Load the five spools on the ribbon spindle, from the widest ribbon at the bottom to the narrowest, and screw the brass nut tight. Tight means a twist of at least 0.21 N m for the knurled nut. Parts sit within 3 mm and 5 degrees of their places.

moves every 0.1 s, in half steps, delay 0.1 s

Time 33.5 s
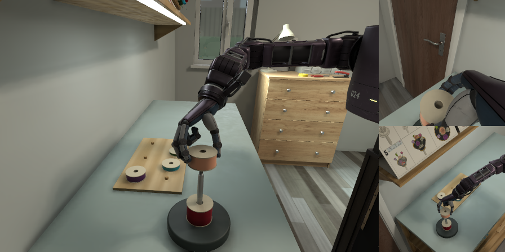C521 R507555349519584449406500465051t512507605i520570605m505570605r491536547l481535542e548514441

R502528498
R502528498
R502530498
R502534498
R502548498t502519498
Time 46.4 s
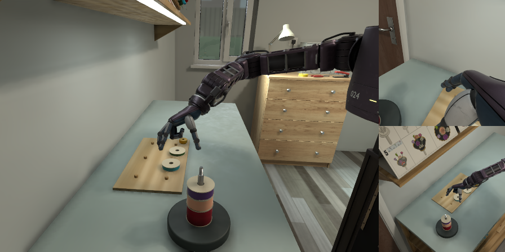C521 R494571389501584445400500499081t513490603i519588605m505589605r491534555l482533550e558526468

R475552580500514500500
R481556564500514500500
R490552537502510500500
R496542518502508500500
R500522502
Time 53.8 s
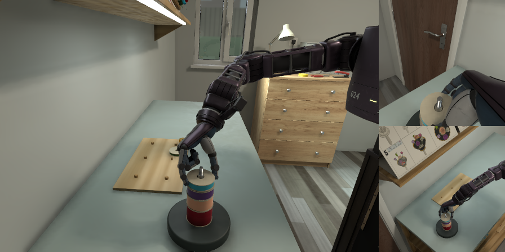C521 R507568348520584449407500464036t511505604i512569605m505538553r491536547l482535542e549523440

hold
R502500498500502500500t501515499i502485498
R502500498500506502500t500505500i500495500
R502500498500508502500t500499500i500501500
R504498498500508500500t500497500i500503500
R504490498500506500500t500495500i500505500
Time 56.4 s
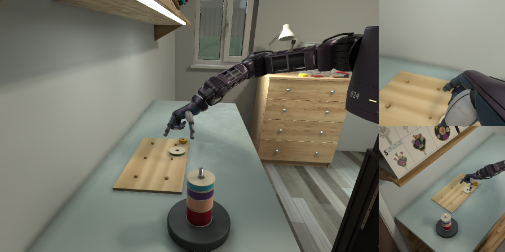C521 R492579425488584447403500523053t513495604i512584605m505536562r491534555l482533550e571527486

R498542522500510500500
R501524506
hold
hold
hold
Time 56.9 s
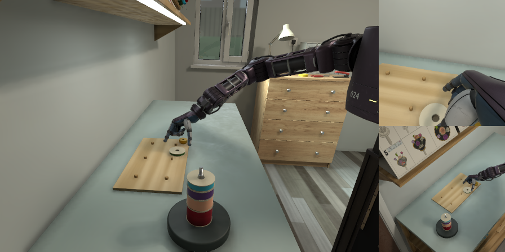C521 R491586430485584447404500528053t513495604i512584605m505536562r491534555l482533550e572530486

R502510496
R503522494
R502530496
R502530496
R502526498
R502522498
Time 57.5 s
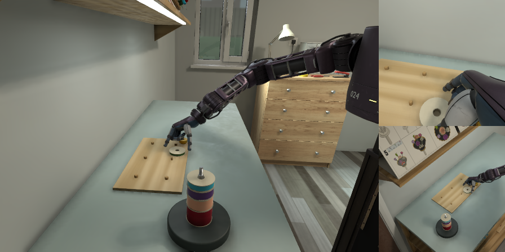C521 R492592430485584447404500528053t513495604i512584605m505536562r491534555l482533550e572534484

R500512498
hold
hold
hold
Rt500506500i500497500
hold
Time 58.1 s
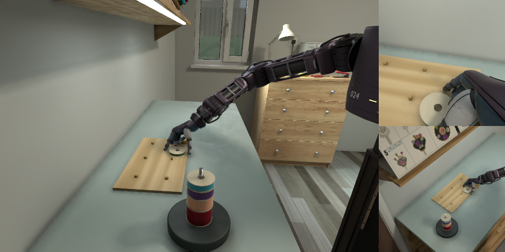C521 R491595430485584447404500528051t513496604i512583606m505536562r491534555l482533550e572535483

Rt500506500i500497500
Rt500506500i500496500
Rt500506500i500496500
Rt500506500i500496500
Rt500501500i500496500
Ri500495500
hold
Ri500495500
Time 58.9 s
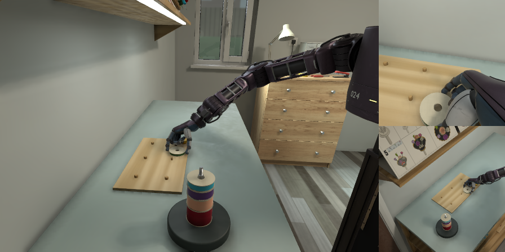C521 R491595430484584447404500528040t512503604i513575605m505536562r491534555l482533550e572535483

R502500498i500495500
Ri500495500
Ri500495500
Ri500495500
Ri500495500
Ri499499500
Rt500508501i500494500
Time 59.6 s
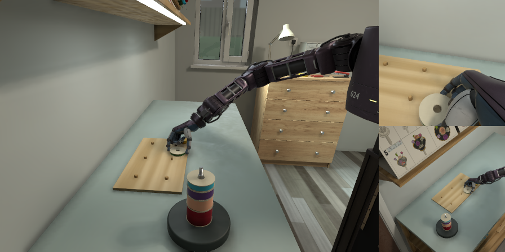C521 R492595430484584447404500528038t512503604i513570605m505536562r491534555l482533550e572535484

Rt501515500i501487499m500500498r500500498l501500498
Rt501521499i501481498m500500497
Rr500500497
R500488498t501521498i501482497m500500497l501500498
R500466498r500500498
R502438486500498500500m500500497r500500498l500500498
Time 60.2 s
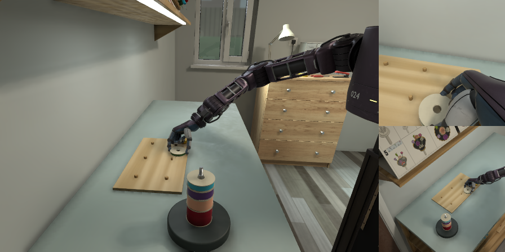C521 R492593430485584447404500528035t512505605i513568605m505536558r491533552l483533547e572534484

R508418467500494500500e491454509
R513418441500486500500m500500497r500500498l500500498
R515430419500480500500
R519446406500476500500m500500498r500501498l500501498
R520452398500476500500
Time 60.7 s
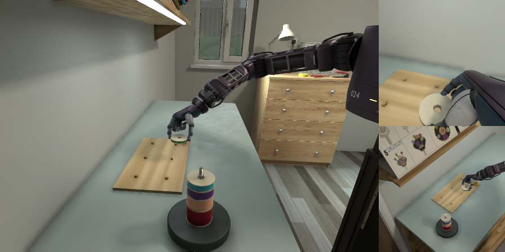C521 R494576417490584446402500518035t512505605i513568605m505536554r492533550l482533544e567525483

R520452398500476500500
R520452398500476500500m500501499r500501499l500501499
R522454396500476500500
R522454396500476500500
R520454398500476502500e464472444
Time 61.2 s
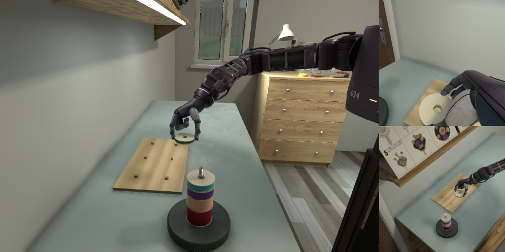C521 R499564391501584445400500498035t512505605i513568605m505537553r492535548l482535543e558521471

R520454398500476500500t501519498r500501499
R520458396500476500500
R522466392500476500500
R522480394500476502500
R520496396500478500500
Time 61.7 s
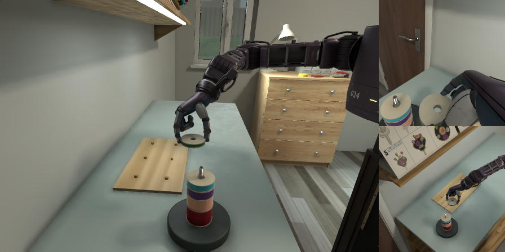C521 R504554365513584447403500477035t512505604i513568605m505537553r492536547l482535543e550515453

R516506411500480500500
R513510435500486500500
R510508463500492502500
R506504485
hold
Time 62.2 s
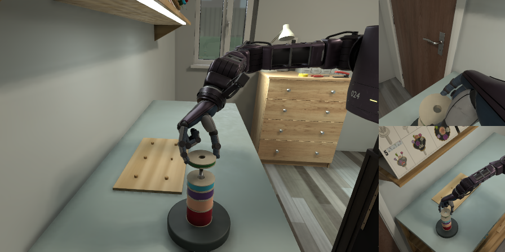C521 R507556349519584449407500464035t512505604i513568605m505537553r492536547l482535543e548516441

hold
R502498498
hold
R502502498
R500508498
R500512498
R500514498
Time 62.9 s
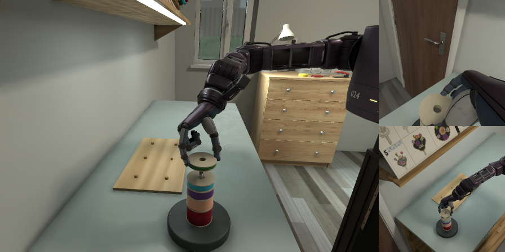C521 R507557349519584449407500464035t512505604i513568605m505537553r492536547l482535543e548517441

R502518498
R502522498
R502522498
R502522498
R502518498
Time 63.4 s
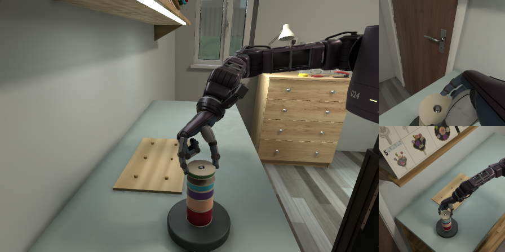C521 R507562349519584449407500464035t512505604i513568605m505537553r492536547l482535543e549520441

R502514498
R502508498
hold
hold
R502500498500504500500t500510500i501491499
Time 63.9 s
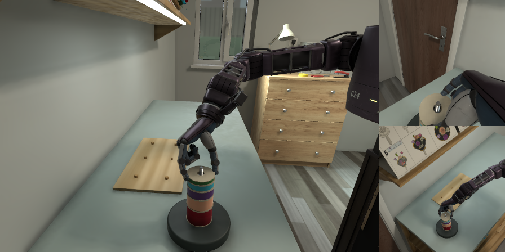C521 R507565349519584449407499464035t513505604i513568605m505537553r492536547l482535543e549521440

R502500498500506500500t500499500i500499500
R502500498500506500500t500498500i500502500
R504498498500506500500t500496500i500504500
R504490498500506500500t500494500i500510500m500499502r500500501l500500501
R502478498500506500500t500495500m500500505r500499504l500498504
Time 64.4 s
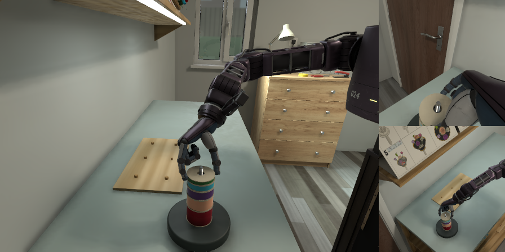C521 R507564349517584448405500469043t513500604i513574606m505537553r492536547l482535543e549522441

R502454502500508500500t500499500i500505500m500499506r500499503l500499503
R502438514502510500500t500502500m500499506r500499505l501498503
R499454548508512501500m500500504r500499504l501499504
R495486584514510502500m500500503r500499504
R490512606518510502500r500500502
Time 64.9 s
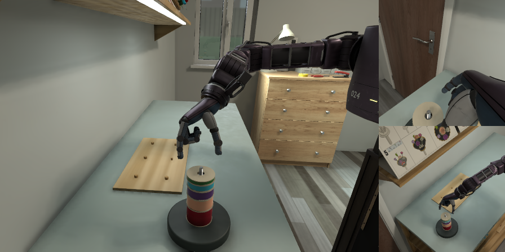C521 R506555358512586451403500477045t513500604i513579606m505536561r492534554l482532549e549515448

R490522610518508502500m500500501r500500501
R492526608518508502500
R492528608518508502500e523490565
R492528608518508502500
R490526606518506502500
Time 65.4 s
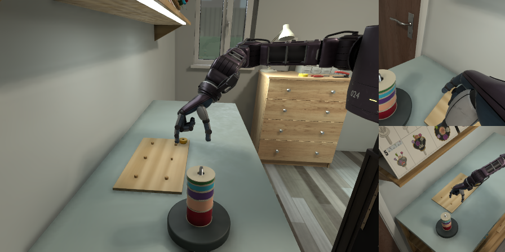C521 R503562386507593463401501485045t513500604i513579606m505536562r492534555l482532549e555513466

R490528608518508500500
R490528608518508500500
R492528608518508502500
R492528608518508502500
R490526606518508502500
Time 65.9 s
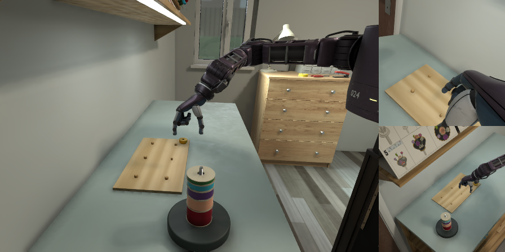C521 R500569414503597477400502492045t513500604i513579606m505536562r492534555l482532549e563513479

R490526606518508502500
R490528606518508502500
R490530606518508502500
R491538596518508502500
R493546582518508502500e515510514
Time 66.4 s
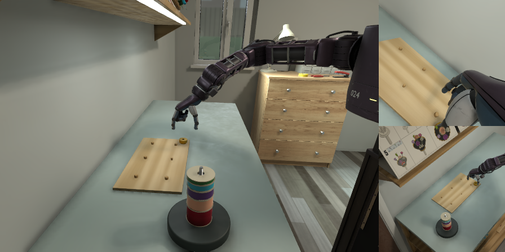C521 R497577441501600492400501499045t513500604i513579606m505536562r492534555l482532549e570515487

R496548552516506502500e504512502
R498540522510504501500e495514493
R502524504506502501500
hold
hold
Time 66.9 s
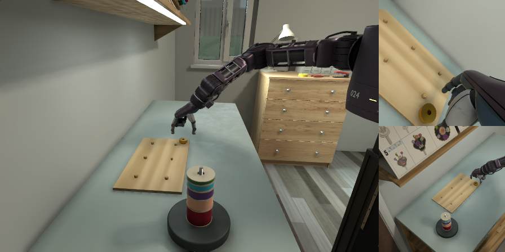C521 R496585449500600500400500502045t513500604i513579606m505536562r492534555l482532549e570517487

hold
hold
R500512498t500505500i500496500
R500526498
R502532498t500505500i500496500
R502528498t500504500i500496500
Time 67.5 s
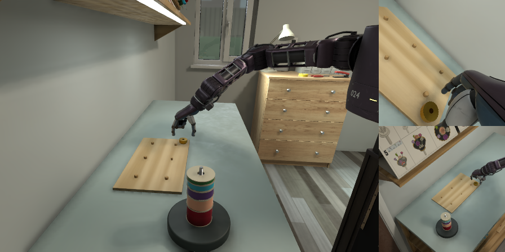C521 R496589449500600500400500502039t513504604i513575606m505536562r492534555l482532549e570519486

R502524498t500504500i500496500
R502520498t500499500i499500500
R502514498t500505500i500495500
Rt500501500i500498500
Rt501506500i501494500
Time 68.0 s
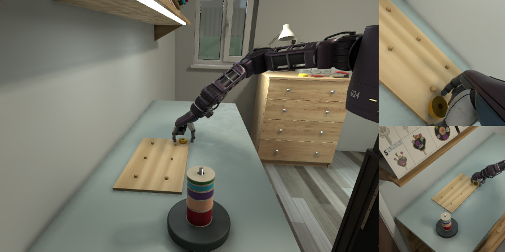C521 R496594449500600500400500502033t512508604i512570606m505536562r492534555l482532549e569522485

Rt500499500i500501500
Rt500499500i500501500
Rt500504500i500495500
Ri500496500
Ri500495500
Rt500504500i500494500
